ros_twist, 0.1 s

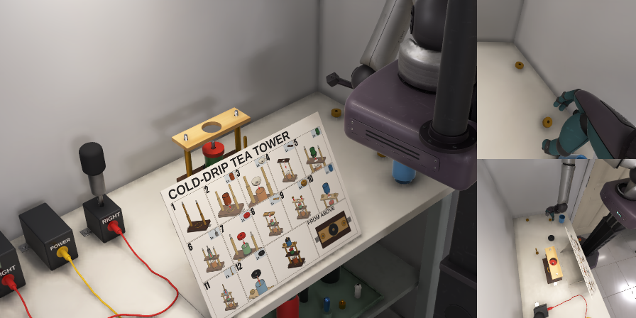R 376 -275 88, 0 1 -100, 25 -97 -1, 67, tips 15 6 124, 24 88 125, 6 88 125, -10 40 66, -22 39 59. Base. Camera -546 1045 1170, 60 -55 -59, -70 -71 -5

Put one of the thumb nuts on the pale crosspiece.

twist: {linear: {x: -0.008, y: -0.046, z: -0.078}, angular: {x: 0.07, y: 0.05, z: -0.13}}
gripper: {position: 0.067}
thumb: {thumb_x: 0.000, thumb_y: 0.000, thumb_z: 0.000}
index: {index_x: 0.000, index_y: 0.000, index_z: 0.000}
middle: {middle_x: 0.000, middle_y: 0.000, middle_z: 0.000}
ring: {ring_x: 0.000, ring_y: 0.000, ring_z: 0.000}
little: {little_x: 0.000, little_y: 0.000, little_z: 0.000}
cmd_vel: {linear: {x: 0.000, y: 0.000}, angular: {z: 0.00}}
